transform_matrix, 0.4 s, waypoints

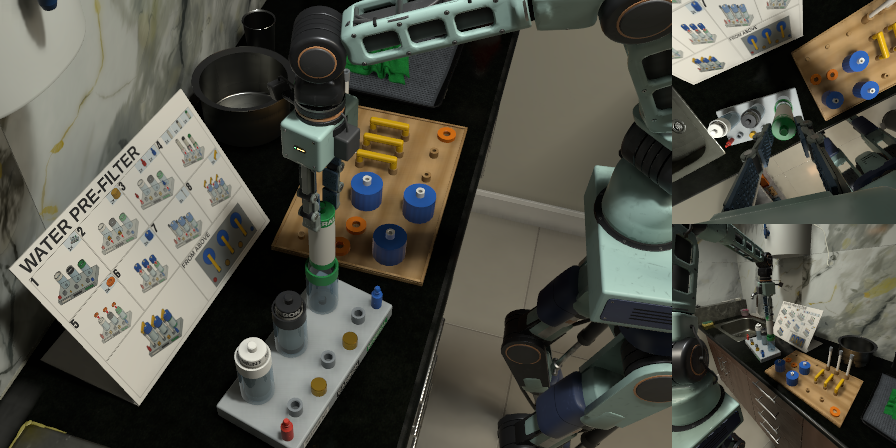R 518 156 270, 0 -1 -100, -38 -93 1, 38. Base. Camera 370 883 1082, 11 -65 -75, -98 -17 0
matrix: 0.927 -0.375 0.005 0.518 -0.375 -0.927 -0.010 0.156 0.008 0.008 -1.000 0.270; gripper: 0.038
base: 0.000 0.000 0.000

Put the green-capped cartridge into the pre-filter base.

matrix: 0.927 -0.375 0.005 0.518 -0.375 -0.927 -0.010 0.156 0.008 0.008 -1.000 0.217; gripper: 0.031
